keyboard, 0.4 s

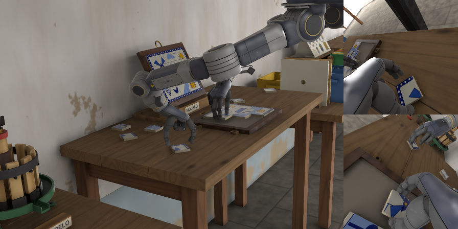R 178 485 1667, 0 100 0, -57 0 -82, 49, tips 14 12 124, 24 76 125, 6 76 125, -10 43 56, -22 42 51. L 1 490 1390, 0 100 0, -96 0 -29, 67, tips 15 -6 124, 24 -88 125, 6 -88 125, -10 -40 66, -21 -39 59. Base. Camera 522, -1 27 96, 100 5 0

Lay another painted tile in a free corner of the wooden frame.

R> a2 f9 w3 x15 L> f19 s1
